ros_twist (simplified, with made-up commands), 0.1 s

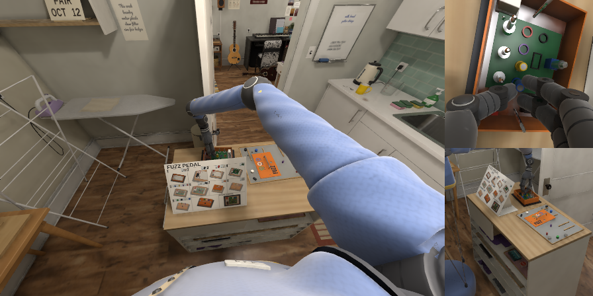R 847 -28 60, -26 -17 -95, -96 -3 26, 2, tips 0 -14 176, 15 13 179, -15 8 176. Base. Camera 140 -13 862, 68 -9 -73, -13 -99 0

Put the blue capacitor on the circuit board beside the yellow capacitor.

twist: {linear: {x: 0.004, y: -0.003, z: -0.018}, angular: {x: 0.00, y: 0.00, z: 0.00}}
gripper: {position: 0.000}
thumb: {thumb_x: 0.000, thumb_y: 0.000, thumb_z: 0.000}
index: {index_x: 0.000, index_y: 0.000, index_z: 0.000}
middle: {middle_x: 0.000, middle_y: 0.000, middle_z: 0.000}
cmd_vel: {linear: {x: 0.000, y: 0.000}, angular: {z: 0.00}}
